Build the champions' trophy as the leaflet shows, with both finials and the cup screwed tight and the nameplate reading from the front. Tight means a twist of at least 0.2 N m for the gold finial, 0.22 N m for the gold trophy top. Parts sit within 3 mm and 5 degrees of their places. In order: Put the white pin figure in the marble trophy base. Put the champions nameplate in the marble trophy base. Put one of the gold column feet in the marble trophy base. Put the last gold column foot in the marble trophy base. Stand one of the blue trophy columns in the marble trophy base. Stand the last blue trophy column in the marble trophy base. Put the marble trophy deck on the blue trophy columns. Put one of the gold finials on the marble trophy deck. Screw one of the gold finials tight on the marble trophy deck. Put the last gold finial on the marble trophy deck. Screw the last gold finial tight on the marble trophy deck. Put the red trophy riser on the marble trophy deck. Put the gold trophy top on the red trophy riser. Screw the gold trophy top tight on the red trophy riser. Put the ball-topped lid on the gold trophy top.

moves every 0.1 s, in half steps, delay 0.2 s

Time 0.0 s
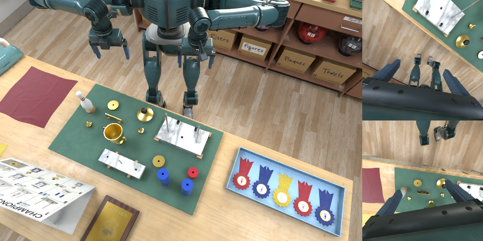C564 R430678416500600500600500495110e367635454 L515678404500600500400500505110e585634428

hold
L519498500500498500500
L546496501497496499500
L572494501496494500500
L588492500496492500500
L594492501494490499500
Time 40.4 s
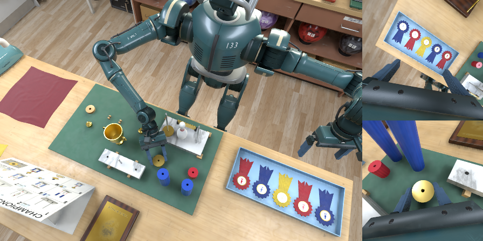C564 R475739321520569431404500472053e424670414 L613676308498598480400500508110e660660367

R497394499501522502500e502440506
R496394498500524500500e505446504
R497400499500526500500e508448502
R498404501500530500500
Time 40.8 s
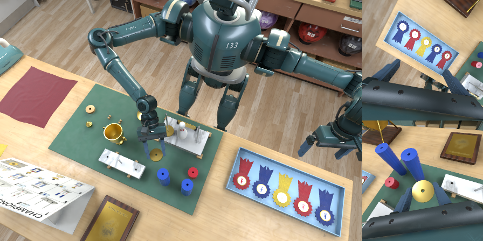C564 R475718321512569429402499483053e424657416 L613676308498598480400500508110e659660366

R506412506500530500500
R517420508500528500500
R534434516500526500500e534450478
R549450523501526502500
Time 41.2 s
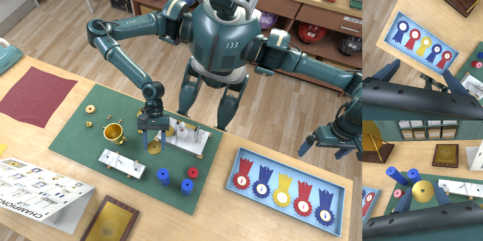C564 R475697322497569428400500504053e426647415 L613676308498598480400500508110e660660367

R563468531501528502500
R574482538500530500500
R582490542500530500500
R588496543500530500500
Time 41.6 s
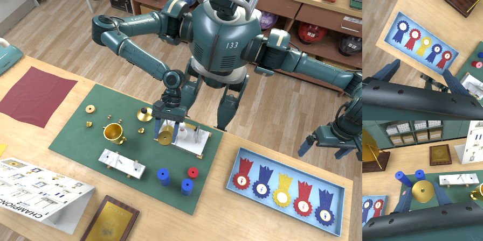C564 R485685326482569430403499524053e435637409 L613676308498598480400500508110e660660367

R589500545500528500500e595472448
R587502542500524500500e596476457
R574506538502518499500
R559510529502512499500
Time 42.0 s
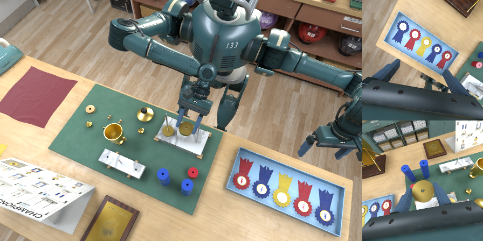C564 R506684336466569436412500547053e453631397 L613676308498598480400500508110e660660367

R531512515
R510512505
R500508500
R499502498500500500500
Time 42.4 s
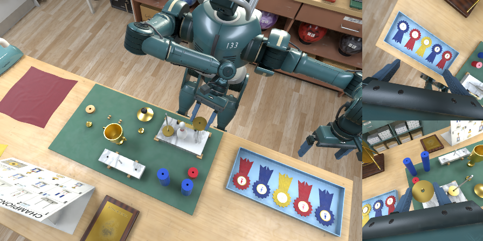C564 R516686341461569439415500553053e467629391 L613676308498598480400500508110e660660367

hold
R500500500
hold
R500506500
R500512500
R500516500
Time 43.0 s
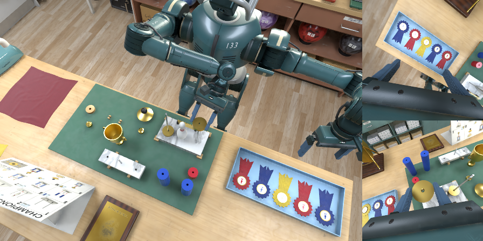C564 R516686341461569439415500553053e467630391 L613676308498598480400500508110e660660367

R500514500
R500514500
R500514500
R500514500
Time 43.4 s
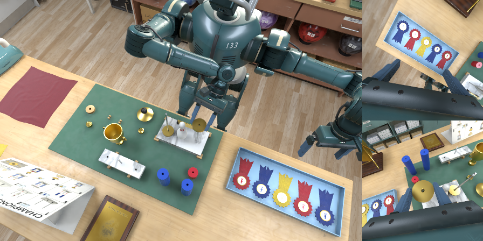C564 R516689341461569439415500553053e467631390 L613676308498598480400500508110e660660367

R500514500
hold
R500502500
hold
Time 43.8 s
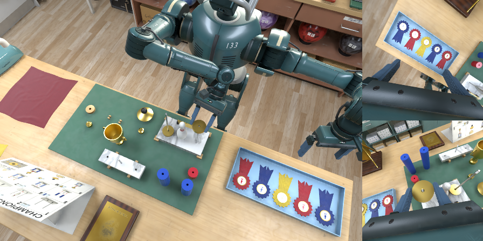C564 R516692341461569439415500553053e468633389 L613676308498598480400500508110e660660367

hold
R500530500
R500560500
R500580500
R500588500
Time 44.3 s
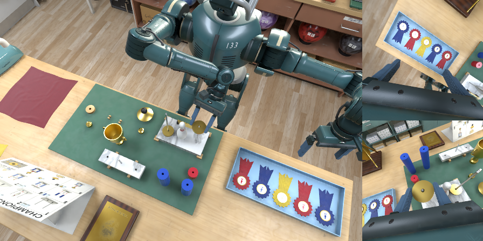C564 R516695341461569439415500553053e468634388 L613676308498598480400500508110e660660367

R500592500
R500590500e519546481
R500588500e522546483
R500582500
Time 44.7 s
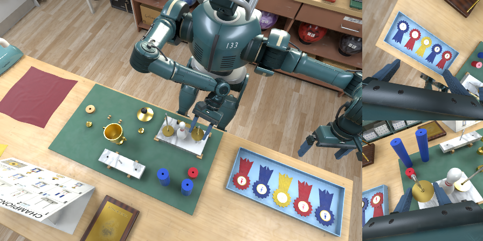C564 R516711341461569439415500553053e471644383 L613676308498598480400500508110e660660367

R500564500
R500544500
R500526500
R500512500500500500510
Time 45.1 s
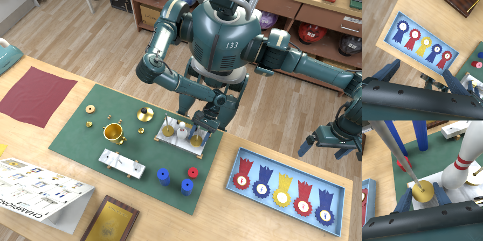C564 R516731341461569439415500553053e474654380 L613676308498598480400500508110e660660367

hold
R500502500500500500500
hold
hold
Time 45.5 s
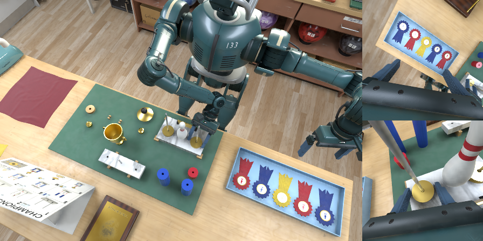C564 R516734341461569439415500553062e475656380 L613676308498598480400500508110e660660367

hold
R511480521
R523454540
R528430546
R525418543502500499503e504448509
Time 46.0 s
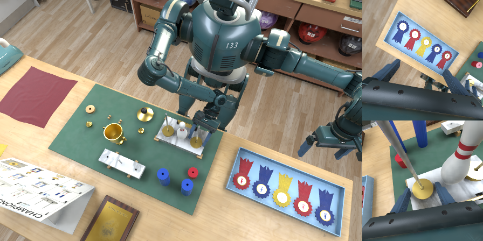C564 R517731344461569439415500553063e475655380 L613676308498598480400500508110e660660367

R517404530503498498500
R509398513503496498500
R497406495506496498500
R488424477506496498500
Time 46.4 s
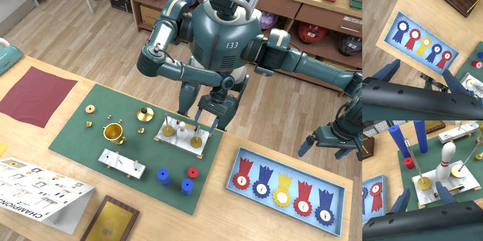C564 R522712351463570439415500552066e476645382 L613676308498598480400500508110e660660367

R476442456505496497500
R466460436505496497500
R453478416507496496500
R444492403507494496500
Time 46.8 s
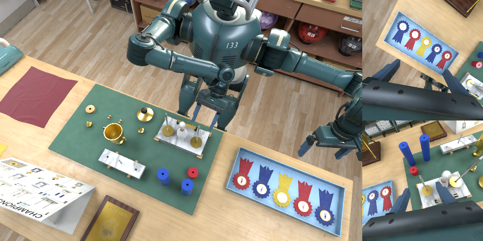C564 R519697345466573441413500549066e468637387 L613676308498598480400500508110e660660367

R442500399507494496500e465516508
R448502401507494496500
R460506402506494498500
R476514404506494498500
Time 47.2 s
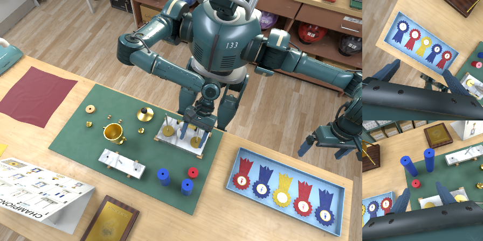C564 R507695325471578444411500546066e459640389 L613676308498598480400500508110e660660367

R496520405503494498500
R511524410503496498500
R522524424502496499500
R525522443
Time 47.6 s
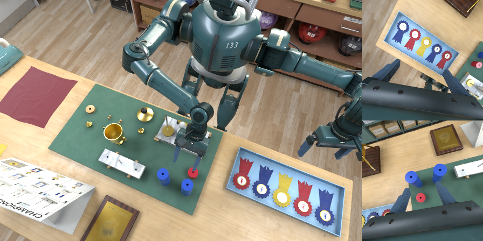C564 R502698304474581447409499542066e462646386 L613676308498598480400500508110e660660367

R518514469
R509506492500500500500
R504500500
R503500501
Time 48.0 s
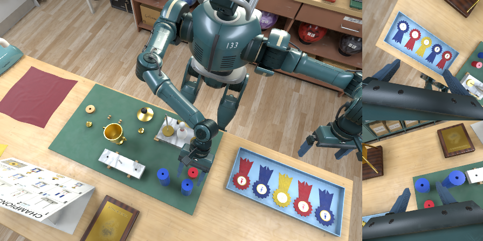C564 R505702294475581447409499541066e473652381 L613676308498598480400500508110e660660367

R502504499
R497522492
R496540486499500498500
R495550482
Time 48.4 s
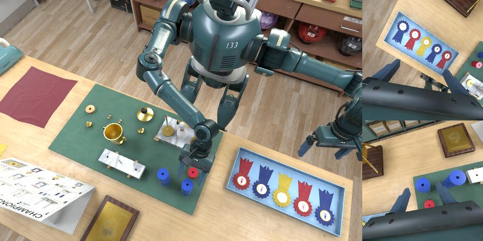C564 R506702294475581447409499541066e473652381 L613676308498598480400500508110e660660367

R492552481
R495544484
R495534489
R498516494
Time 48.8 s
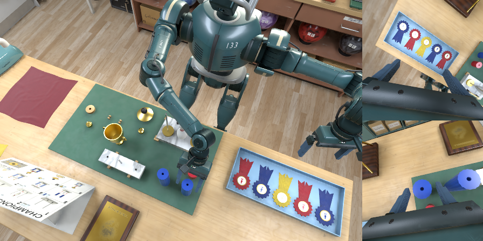C564 R504713290476581447409500541066e475658380 L613676308498598480400500508110e660660367

R499506498
hold
R500500500500500500460
R500498500500500500460
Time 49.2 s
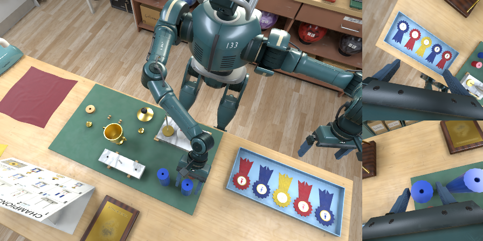C564 R504717289476581447409500541066e476661379 L613676308498598480400500508110e660660367

R500498500500500500460
R500500500500500500460
R500500500500500500460
R500500500500500500490
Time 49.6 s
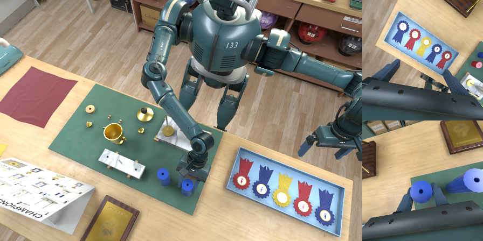C564 R504716289476581447409500541044e476661379 L613676308498598480400500508110e660660367

R500500500500500500490
R500500500500500500490
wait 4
R500468500
R501434502
R503408512
R506398527
